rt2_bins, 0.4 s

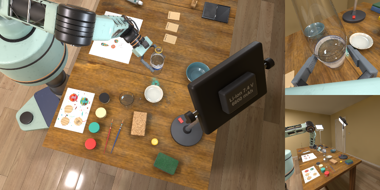R 506 -401 995, 33 -79 -52, -92 -39 0, 80. Camera 192 -790 1980, 16 27 -95, 86 -50 0

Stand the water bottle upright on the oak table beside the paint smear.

0 120 148 137 128 128 128 0
